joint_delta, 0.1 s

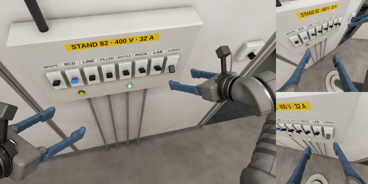R joints 97 64 -42 134 -141 131 11, 443 -273 1299, 75 9 -65, 12 -99 0, 83. L joints 91 45 -32 121 -119 117 -18, 432 122 1340, 46 -60 -65, -83 -55 -9, 84. Camera 198 47 1769, 47 -27 -84, -44 -90 4

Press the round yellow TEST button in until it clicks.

R625481474496541584497540 L432494461555391459599460
